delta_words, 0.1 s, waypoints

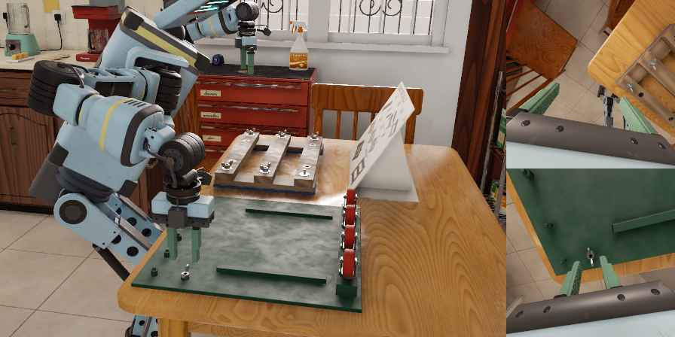R -127 515 951, 0 100 0, 98 0 -18, 34. L -18 318 2062, 0 100 0, 24 0 -97, 110. Base. Camera 1338, 1 33 94, 100 -2 0

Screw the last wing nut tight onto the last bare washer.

R right 1 down 11 near 1 tipaway 0 L down 1 tipaway 0 B500500500
